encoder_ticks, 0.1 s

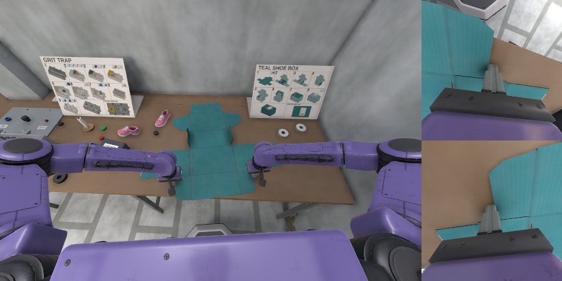R joints 83 53 57 112 -93 -69 83, 396 -230 812, 1 -4 -100, -5 100 -4, 0. L joints 85 41 55 113 -93 -69 102, 376 161 812, 0 4 -100, -5 100 4, 0. Torso joints 834. Base. Head -3 56. Camera 119 -3 1538, 56 -3 -83, -5 -100 0
2995,2654,2700,3325,990,1258,2993,0,3016,2516,2669,3338,991,1259,3212,0,834,0,0,2048,2016,2688

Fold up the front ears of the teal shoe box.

3015,2670,2706,3352,1008,1246,2994,0,3025,2540,2689,3364,1005,1249,3204,0,833,0,0,2048,2016,2687
